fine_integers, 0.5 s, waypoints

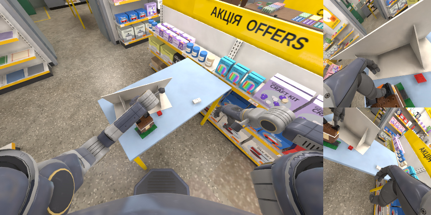R 379 -301 983, 1 0 -100, 94 34 1, 47, tips 15 16 124, 23 77 125, 7 78 126, -10 41 66, -21 39 60. L 493 119 920, 0 0 -100, -73 -68 0, 52, tips 17 -12 125, 24 -78 126, 7 -78 126, -10 -41 66, -21 -39 59. Base. Head 0 56. Camera 104 -2 1512, 56 0 -83, 0 -100 0
37940,-30109,98266,17979,25687,127,4710,1487,1558,12426,2328,7737,12523,673,7798,12557,-968,4057,6580,-2133,3919,5984,49274,11897,92009,28769,-12569,50,5157,1663,-1152,12501,2404,-7786,12588,663,-7832,12566,-970,-4057,6561,-2138,-3898,5932,0,0,0,10,9767

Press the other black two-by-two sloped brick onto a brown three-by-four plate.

37980,-30132,98184,17986,25690,128,4764,1520,1539,12422,2326,7752,12524,628,7705,12551,-969,4067,6523,-2084,3954,5884,47732,14717,95794,27918,-14389,23,4803,1506,-1583,12501,2414,-7798,12592,659,-7844,12561,-974,-4049,6504,-2133,-3903,5906,12,-28,2,10,9760
